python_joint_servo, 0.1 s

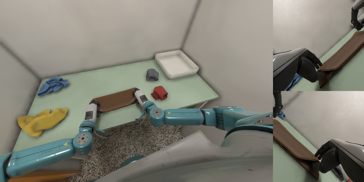R joints 24 43 -66 116 -44 -61 91, 475 -158 832, 61 5 -79, 79 2 61, 20, tips 15 30 124, 21 64 126, 4 65 125. L joints 58 36 -105 112 -37 -73 107, 482 79 835, 60 -15 -78, -77 15 -62, 21, tips 15 -29 124, 21 -64 126, 4 -65 125. Torso joints 307. Base. Head -22 52. Camera 138 -28 1355, 57 -23 -79, -38 -93 0
right.servo_j([0.420, 0.748, -1.156, 2.025, -0.773, -1.071, 1.589])
right.gripper.move(0.020)
right.move_thumb(0.015, 0.030, 0.124)
right.move_index(0.021, 0.064, 0.126)
right.move_middle(0.004, 0.065, 0.125)
left.servo_j([1.005, 0.622, -1.829, 1.947, -0.640, -1.267, 1.873])
left.gripper.move(0.021)
left.move_thumb(0.015, -0.029, 0.124)
left.move_index(0.021, -0.064, 0.126)
left.move_middle(0.004, -0.065, 0.125)
torso.move(0.307)
base.move(0.000, 0.000, 0.000)
head.move(-0.385, 0.908)

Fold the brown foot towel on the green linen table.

right.servo_j([0.416, 0.750, -1.156, 2.031, -0.776, -1.076, 1.588])
right.move_middle(0.005, 0.065, 0.125)
left.servo_j([1.002, 0.624, -1.830, 1.953, -0.644, -1.271, 1.871])
left.gripper.move(0.020)
head.move(-0.382, 0.908)
